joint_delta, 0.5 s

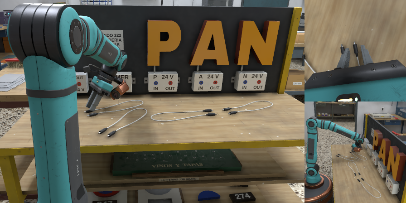R joints 28 0 112 25 90 46, 543 -154 26, -10 53 -84, 98 19 0, 32. Camera -458 -14 440, 86 -36 -37, -38 -92 1

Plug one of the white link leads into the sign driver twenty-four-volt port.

R498501507494489501500
